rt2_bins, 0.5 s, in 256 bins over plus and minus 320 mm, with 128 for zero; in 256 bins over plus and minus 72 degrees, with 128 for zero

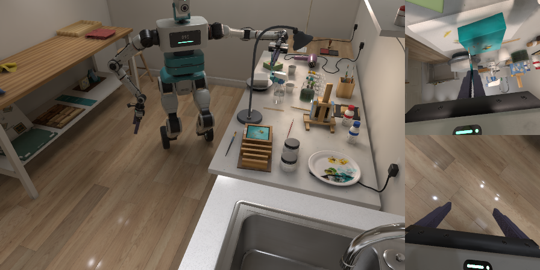R 49 -427 345, 0 -34 -94, -100 0 0, 128. L 327 544 864, 69 -58 -44, 64 76 0, 6. Base. Camera 1988 -335 1651, -78 18 -60, 24 97 -2

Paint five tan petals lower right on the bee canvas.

0 128 128 128 128 128 128 0 127 128 127 128 128 128 255 128 128 128
